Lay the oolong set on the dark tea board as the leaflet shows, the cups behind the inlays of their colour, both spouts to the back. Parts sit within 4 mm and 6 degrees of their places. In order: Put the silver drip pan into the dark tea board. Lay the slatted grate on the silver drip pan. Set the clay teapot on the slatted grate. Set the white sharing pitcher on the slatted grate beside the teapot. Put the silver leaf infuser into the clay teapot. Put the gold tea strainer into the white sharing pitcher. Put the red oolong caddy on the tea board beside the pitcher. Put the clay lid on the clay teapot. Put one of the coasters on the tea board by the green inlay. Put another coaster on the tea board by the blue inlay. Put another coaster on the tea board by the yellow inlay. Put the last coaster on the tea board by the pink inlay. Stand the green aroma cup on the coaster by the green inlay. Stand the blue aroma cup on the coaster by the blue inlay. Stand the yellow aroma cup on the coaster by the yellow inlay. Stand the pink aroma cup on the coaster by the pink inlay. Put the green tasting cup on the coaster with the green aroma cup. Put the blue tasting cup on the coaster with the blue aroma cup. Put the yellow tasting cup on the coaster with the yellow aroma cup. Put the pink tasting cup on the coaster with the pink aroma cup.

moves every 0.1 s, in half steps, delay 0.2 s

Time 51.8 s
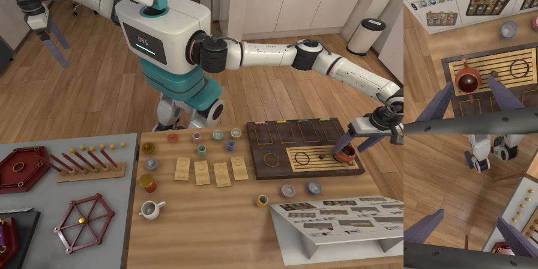C557 R351624434500600500535500406128e341585503 L628668342500600499400500500082e582605402

L401492473501516501500
R500500500 L398502473500516503500
L395504473500518503500
L395504473500518503500e500512494
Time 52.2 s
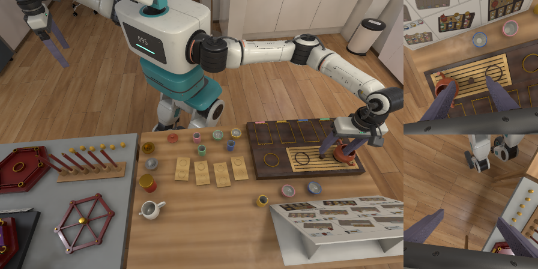C557 R351624434500600500535500406128e341585503 L607665336501600499401501512072e582606407

L397504472500516503500e501512489
L397504472500516503500e501508477
L397504472501518501500e503502473
L397504472501518501500e503502468
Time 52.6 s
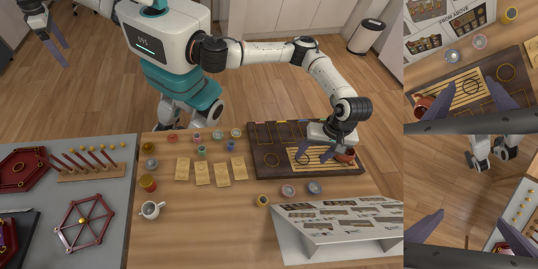C557 R351624434500600500535500406128e341585503 L587666331501600499403501523072e582607407

L398502473500518503500e501502456
L398502473500518503500e500500452
L398504473501516501500e499500445
L398504473501516501500e495498435
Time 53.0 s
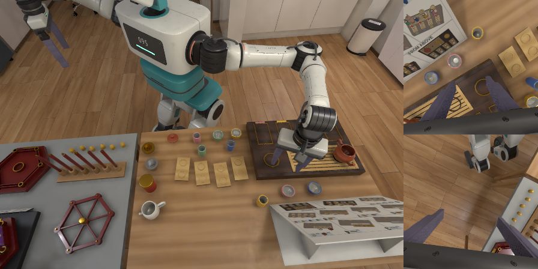C557 R351624434500600500535500406128e341585503 L561666324501600500408501538072e582607396

L398504473500518503500e492496434
L398502473499518501500e487498428
L400502472499516501500
L400502472500516500500
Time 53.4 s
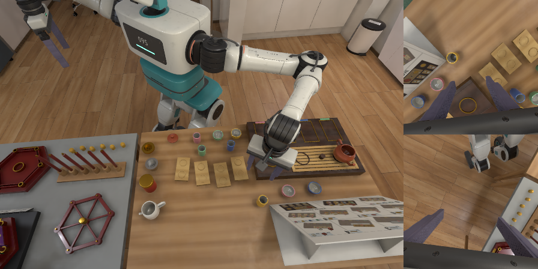C557 R351624434500600500535500406128e341585503 L538667318501600500414501550072e580607380

L398504473501518501500
L398502473500518503500
L399502475499518501500
L400502472499518501500
